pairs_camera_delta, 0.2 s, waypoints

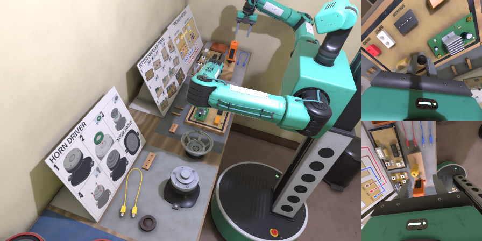R 365 -518 1670, -12 74 67, 95 27 -13, 58. L 132 -102 1475, -13 73 67, -88 23 -42, 23. Base. Camera 950, 12 -73 -67

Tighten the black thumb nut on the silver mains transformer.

R: position x=+0 y=+0 z=+0 | L: position x=+1 y=+1 z=+1 rotation rx=-1.9 ry=+9.5 rz=+8.7 grip=-10 | base forward=+0 left=+0 turn_left=+0.0
